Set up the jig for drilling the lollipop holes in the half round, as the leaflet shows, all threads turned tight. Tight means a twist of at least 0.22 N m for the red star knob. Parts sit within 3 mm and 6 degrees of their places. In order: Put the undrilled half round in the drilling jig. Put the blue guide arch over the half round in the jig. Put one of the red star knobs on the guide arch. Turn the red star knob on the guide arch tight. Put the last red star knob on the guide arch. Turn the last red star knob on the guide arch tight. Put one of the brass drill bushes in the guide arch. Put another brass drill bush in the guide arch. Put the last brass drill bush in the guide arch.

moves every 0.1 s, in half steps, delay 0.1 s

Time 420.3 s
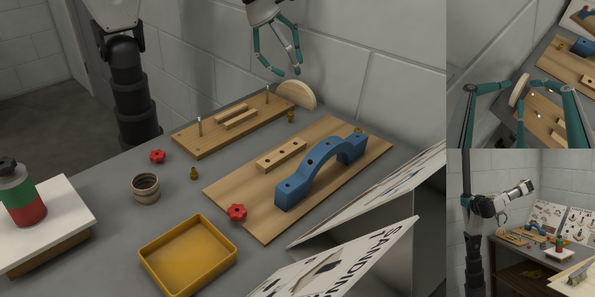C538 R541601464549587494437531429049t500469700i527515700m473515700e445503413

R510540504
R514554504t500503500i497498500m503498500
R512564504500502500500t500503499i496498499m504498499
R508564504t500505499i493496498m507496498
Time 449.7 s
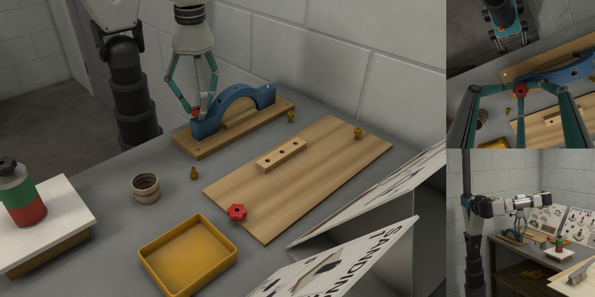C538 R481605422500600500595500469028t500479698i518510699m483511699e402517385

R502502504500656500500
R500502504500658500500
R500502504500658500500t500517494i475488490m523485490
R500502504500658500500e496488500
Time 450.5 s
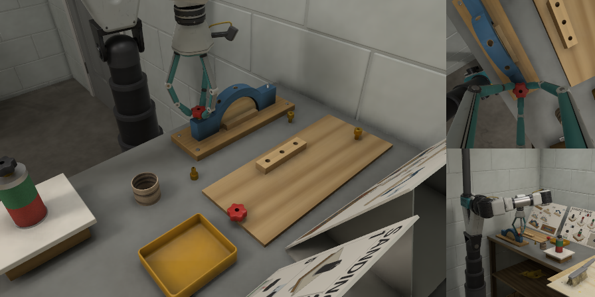C538 R481605422500600500458500409029t500479698i518511699m482510699e403514386

R500500502500658500500e496488502
R500500504500658500500
R502500502500658500500
R502500502500658500500e502484504
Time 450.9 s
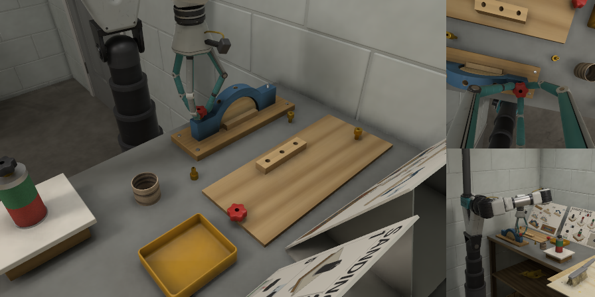C538 R481605422500600500404500472029t500479698i518510699m482510699e403512386

R502500502500658500500
R502500502498658500500
R502500502498658500500
R500500502498658500500
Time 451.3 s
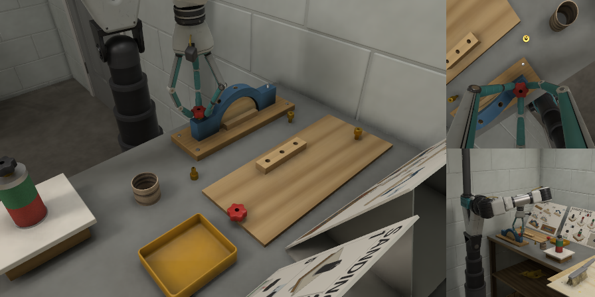C538 R481605422500600500416500555029t500479698i518511699m482510699e403509387

R500500502500658500500e500482504
R500500502500658500500
R500500502500656500500
R502500502500656500500
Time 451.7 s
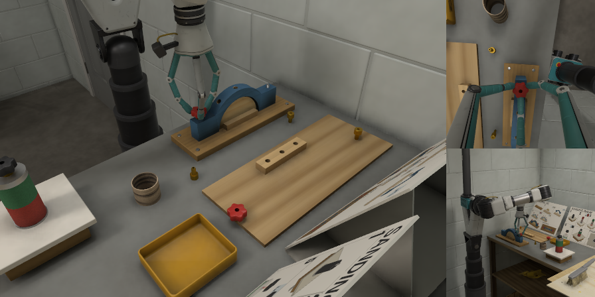C538 R481605422500600500487500599029t500479698i518510699m483510699e404506387

R500500502500656500500
R500500502500650500500t500512497i481490494m518489494e502478506
R500500502500612500500t500504499i493497498m506496498
R500500502500562500500t500499500i500501500m499500500
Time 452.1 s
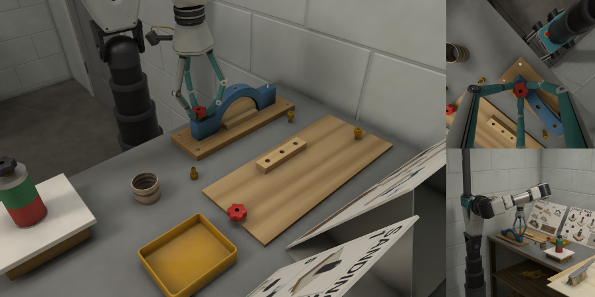C538 R481605422500600500565500576029t500479698i518510699m483511699e404503388

R500500504500484500500t500499500i501501500m499500500
R500500504500418500500t500499500i501501500m498500500
R500498504500372500500t500498500i501501500m498501500
R502498502500352500500t500497500i502501500m498502500
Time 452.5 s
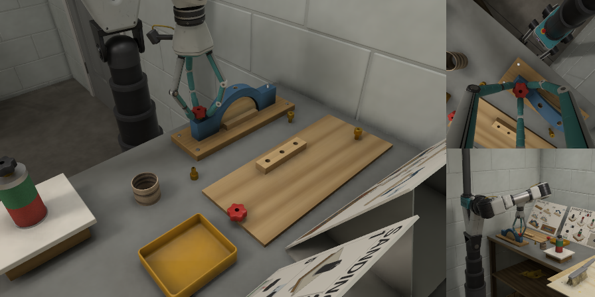C538 R481606422500600500559500581034t500477698i520512699m480511699e405503388

R502498502498346500500e492520492
R500498502498344500500i503502500m497502500
R500498504498344500500t500499501
R500498504500344500500t500498501m498501500
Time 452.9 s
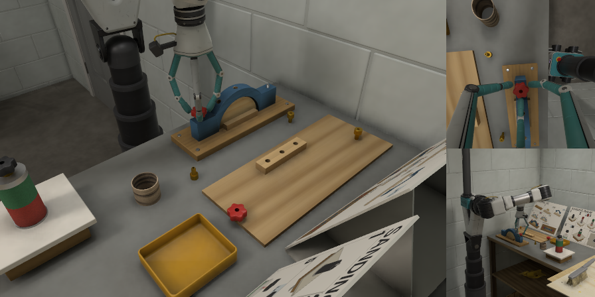C538 R481606422500600500480500598040t500474698i523514699m477514699e404506387

R500498504500344500500i501500500e492516494
R502498502500344500500
R502496502498342500500
R500498502500342500500
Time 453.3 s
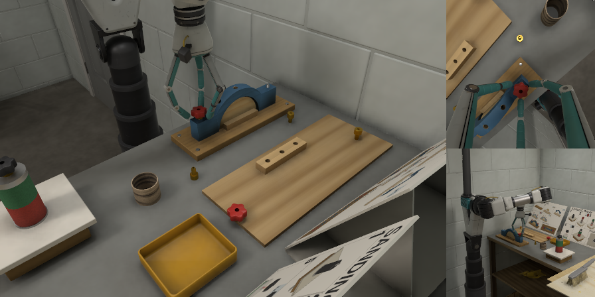C538 R481605422500600500413500549043t500472699i524514699m476514699e403509387

R500498502500342500500
R500498502500344500500e494514496
R500498504500344500500
R500498504500344500500
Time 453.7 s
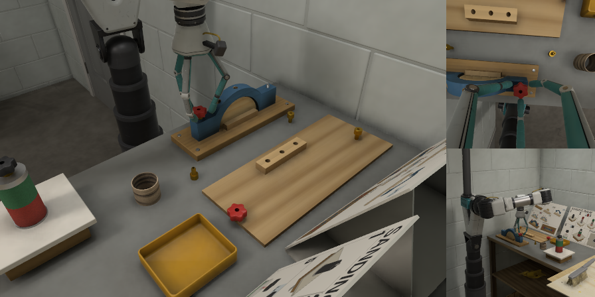C538 R481605422500600500406500466043t500472699i524514699m476514699e403512386

R500500504500344500500
R502498502500344500500
R500498502500344500500e492510496
R500498502500344500500
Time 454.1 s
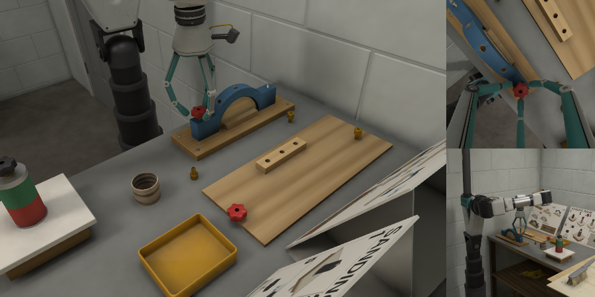C538 R481605422500600500464500407043t500472699i524514699m476514699e403514386

R500498504500342500500
R502498504500342500500
R502498502500342500500
R502498502500344500500e496506498
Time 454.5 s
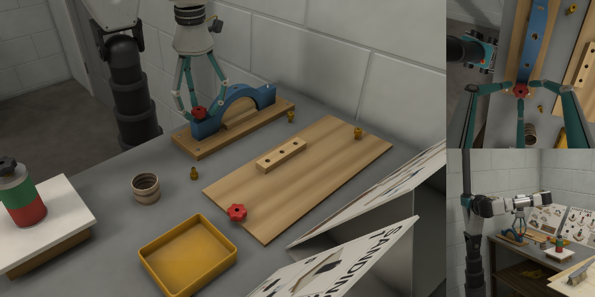C538 R481605422500600500547500412043t500472699i524514699m476514699e402515386

R500498502500344500500
R500498504500352500500t500503500i498499500m502499500
R500498504500388500500t500508500i493496500m507496500
R500498504500430500500t500503500i498499500m501499500
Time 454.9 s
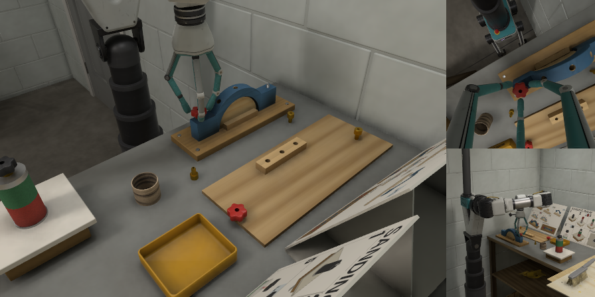C538 R481605422500600500597500476040t500474699i523513699m477514699e402517385

Rt500505498i492496498m507496498
Rt500512496i485492495m515492495
Rt500519494i476486491m524486491
Rt500519494
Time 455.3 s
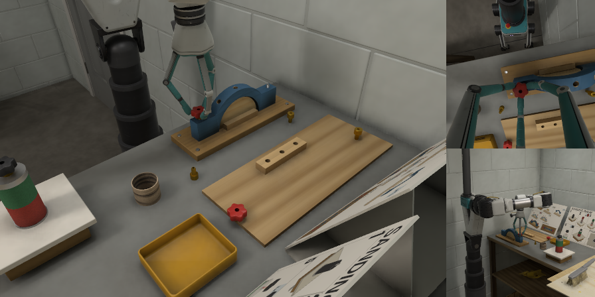C538 R481605422500600500600500497029t500479698i518510699m482511698e402517385

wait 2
R502496502500548500500
R502498502500596500500
R502498502500636500500e498490500
R502498502500650500500
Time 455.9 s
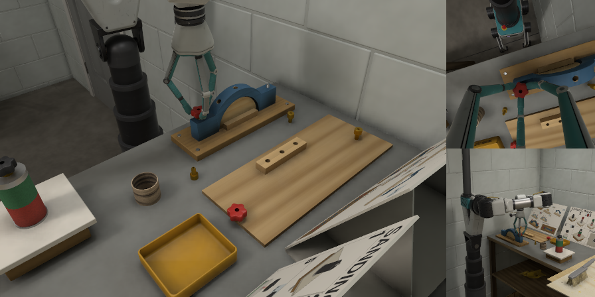C538 R481605422500600500598500478028t500479698i518510699m483511698e402517385

R502498504500654500500
R500498502500656500500
R500498502500656500500
R500498502500658500500
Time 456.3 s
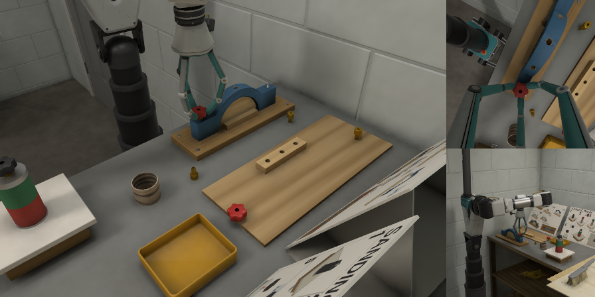C538 R481605422500600500550500414028t500479698i518510699m482511698e402516385

R502498504500658502500e502486502
R502498504500658502500
R502498504500656500500
R500498502500656500500t500517495m521485491
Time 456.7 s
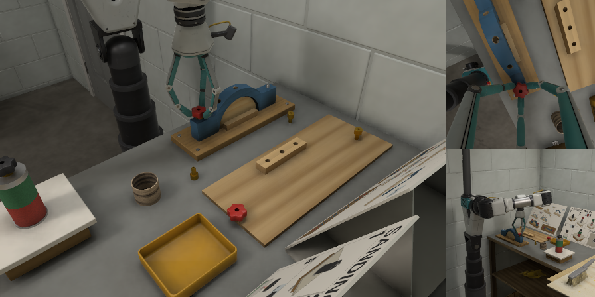C538 R481606422500600500467500405028t500480698i518510699m482511698e403514386

R500498502500656500500
R500498502500658500500e498486502
R502498504500658500500
R502498504498656500500
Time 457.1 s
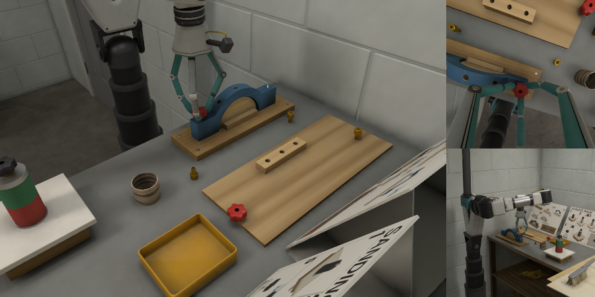C538 R481606422500600501412500453028t500480698i518510699m482511698e403513386

R502498504500656500500
R502498504500656500500e502482504
R502498504500658500500
R502498504500658500500
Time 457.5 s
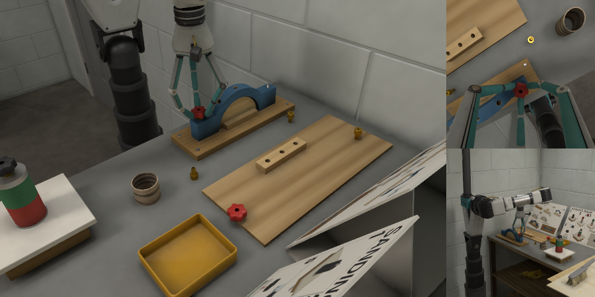C538 R481606422500600500411500545028t500480698i518510699m482511698e403510386

R502498504500658500500
R502498502500656500500
R502498502500656500500i476488491e500480504
R502498502500656500500
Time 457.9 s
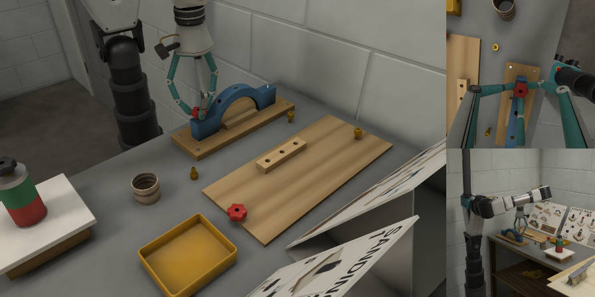C538 R481606422500600500476500597028t500480698i518510699m483511698e404507387

R502498502500656500500
R502498502500650500500t500513496i482490493m516489494
R502498502500614500500t500504499i494497498m506496498
R502498502500562500500t500499500i501500500m500501500
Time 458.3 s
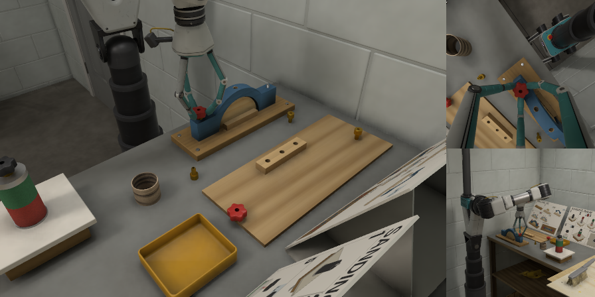C538 R481606422500600500557500582028t500479698i518510699m482510698e405504388

R500498502500484500500t500499500i501501500m499501500
R500498504500418500500t500499500i501502500m498501500e494508496
R500498504500372500500t500499500i501502500m497501500
R500498502500352500500t500497500i502501500m497501500
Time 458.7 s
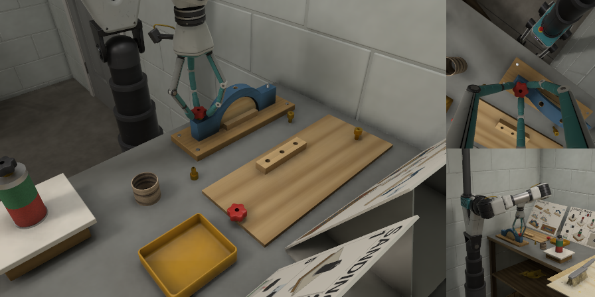C538 R481606422500600500566500575033t500477698i520511699m481512699e405503388

R500498502500346500500
R500498502500344500500i502501500m498501500
R500498504498344500500t500499500i502501500e494518494
R500498504498344500500t500498501m498501501
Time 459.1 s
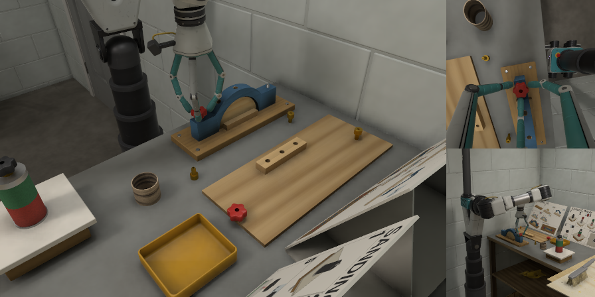C538 R481606422500600501490499600039t500474699i522513699m478513699e404507387

R500498504498344500500
R500498504500342500500i501501501
R500498502500342500500e492518494
R500498502500342500500
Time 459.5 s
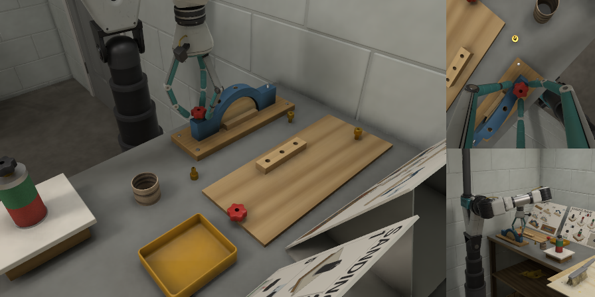C538 R481606422500600500418500558043t500472699i524514699m476514700e403509387

R502498502500344500500
R502498504500344500500
R500500502500344500500e494512496
R500500502500344500500
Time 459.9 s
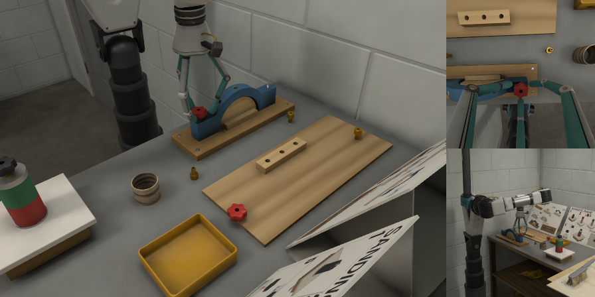C538 R481605422500600500403500476044t500472699i525514700m476514700e403512386

R500498502500344500500
R500498504500344500500
R500498502500344500500
R500498502500344500500e496508498
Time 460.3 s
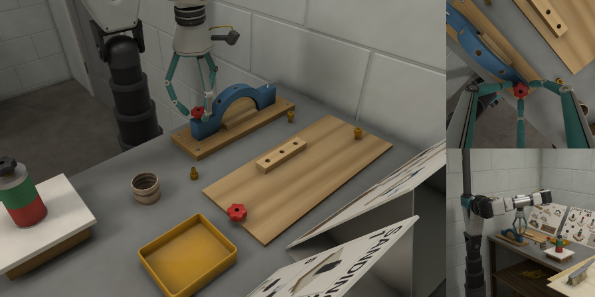C538 R481606422500600500454500411044t500472699i525514700m476514700e403514386

R502498504500342500500
R502498504500342500500
R502498504500342500500
R500498502500344500500
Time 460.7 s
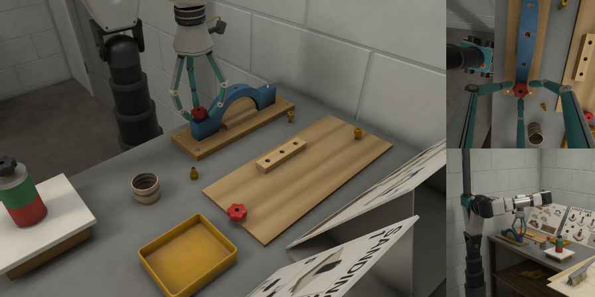C538 R481606422500600500538500407044t500472699i525514700m476514700e402515386

R500498502500344500500
R500498502500352500500t500503500i497498500m502498500e496506498
R500498504500388500500t500508500i492495500m507496500
R500498504500430500500t500501500i498499499m502499500
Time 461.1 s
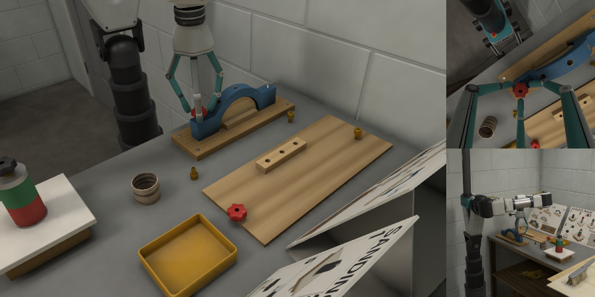C538 R481606422500600500594500467042t500473699i524514700m476514700e402517385

R500498504t500506498i491495497m509495497
Rt500513496i484491494m516491494
Rt500520494i476486491m525486491
Ri477486491m524487491
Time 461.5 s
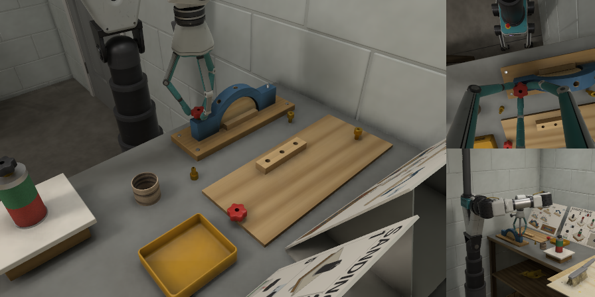C538 R481606422500600500600500497030t500478699i518511699m481510699e402517385

hold
hold
R502498502498548500500
R502498502498596500500
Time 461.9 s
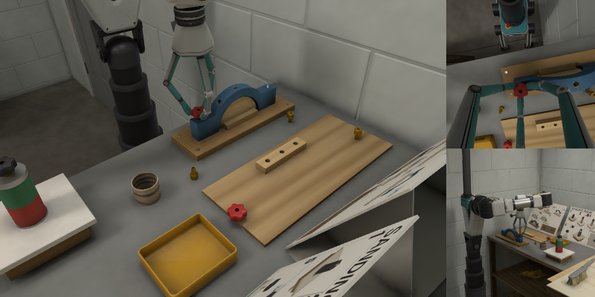C538 R481606422500600500600500497029t500479698i517511699m482510699e402517385

R502498502500636500500
R500498504500650500500e498494500
R500498504500654500500
R502498504500656500500i475488491m521486492
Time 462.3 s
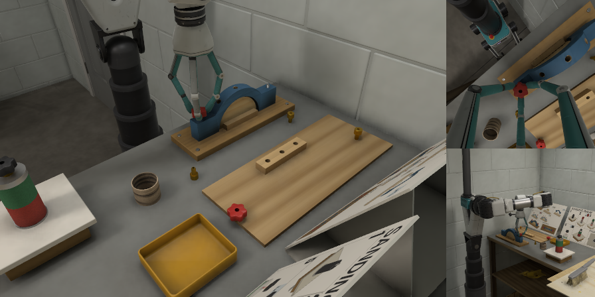C538 R481606422500600500581500442028t500479698i518509699m483511699e402517385

R502498504500656500500e496486500
R502498502500656500500
R500498502500656500500
R500498504500658500500
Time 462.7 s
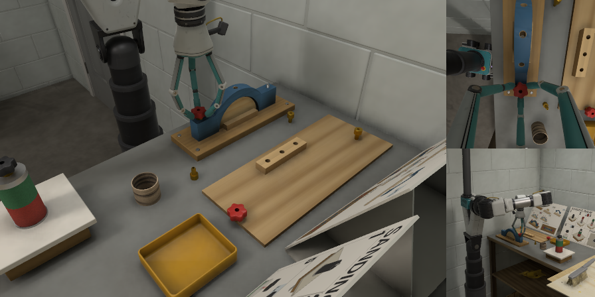C538 R481606422500600500510500400028t500479698i518510699m482511699e403515386

R500498502500658500500m523486491
R500498504500658500500e498490500
R502498504500656500500
R502498504500656500500
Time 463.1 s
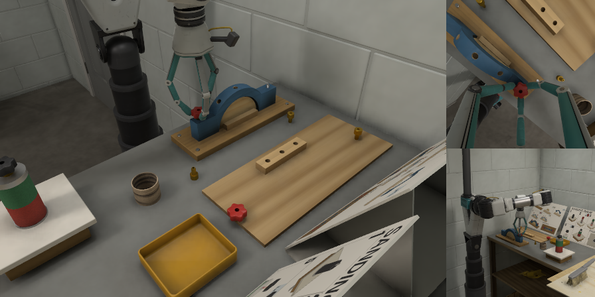C538 R481606422500600501431501428028t500479698i518510699m482511699e402514386

R502498504500656500500
R500498502500658500500e498484502
R500498502500658500500
R500498502500658502500
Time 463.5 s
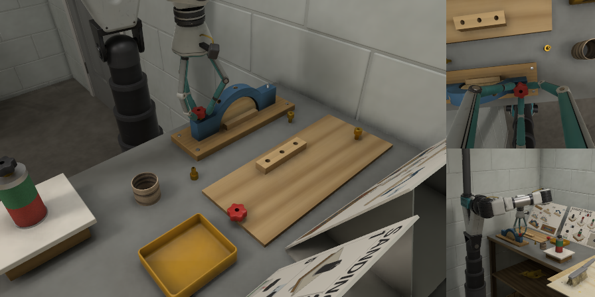C538 R481606422500600500400500504028t500480698i518510699m482511699e403512386

R502498504500656500500
R502498502500656500500e502482504
R502498504500656500500i475488490m522485491
R500498504500658500500
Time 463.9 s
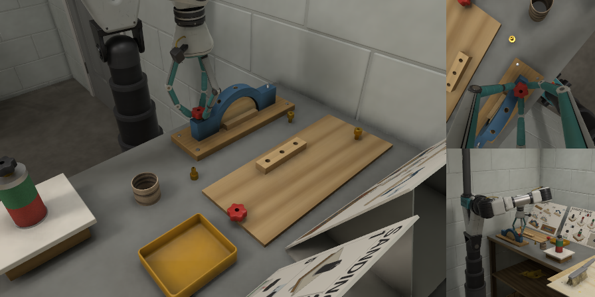C538 R481606422500600500438500578028t500480698i518510699m483511699e403509387

R502498504500658500500
R500498504500658500500e504482506
R502498504500656500500
R502498502500648500500t500513496i481491493m516489494
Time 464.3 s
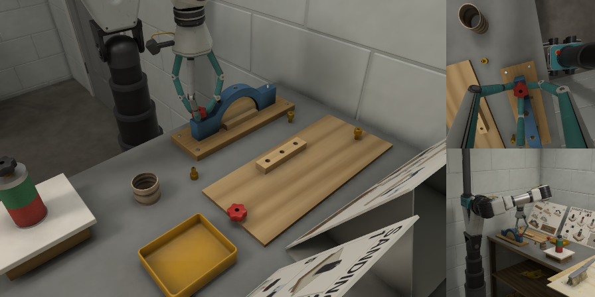C538 R481606422500600500519500598028t500479698i518510699m482511699e404506388

R502498502500612500500t500504499i493497498m506496498
R502498502500562500500t500499500i501500500m500501500
R500498502500484500500t500499500i501501500m499501500
R500498502500418500500t500499500i501502500m498501500e494508496
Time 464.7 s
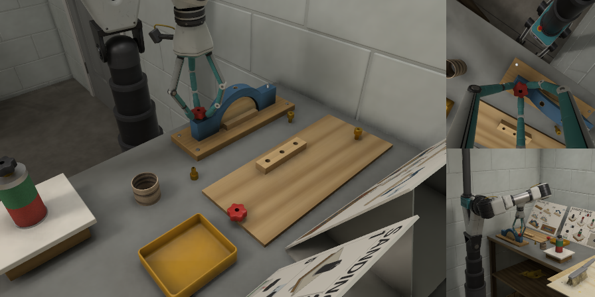C538 R481606422500600500576500565031t500478699i519510699m482511699e405503388

R500498502500372500500t500499500i501502500m498501500
R500498502500352500500t500497500i503501500m497502500
R500498504500346500500
R500498504500344500500i502501500m497501500
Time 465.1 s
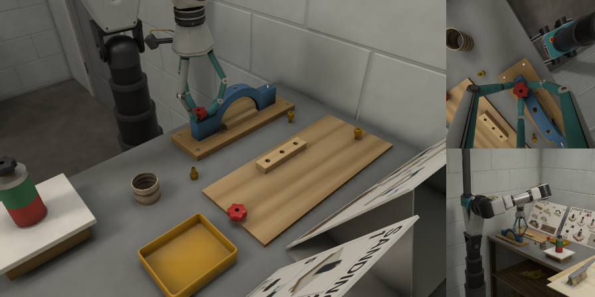C538 R481606422500600500532500595036t500475699i521513699m479513699e404505388

R500498502498344500500t500498500i502501500
R500498504498344500500m498500500e496516496
R500500504498344500500
R500498504500344500500
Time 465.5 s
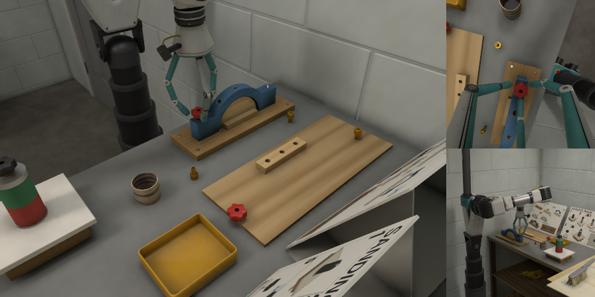C538 R481606422500600500450500586042t500472699i524514699m476514699e403509387

R502498502500344500500
R502498502500342500500e496518496
R500498502500342500500
R500498502500342500500
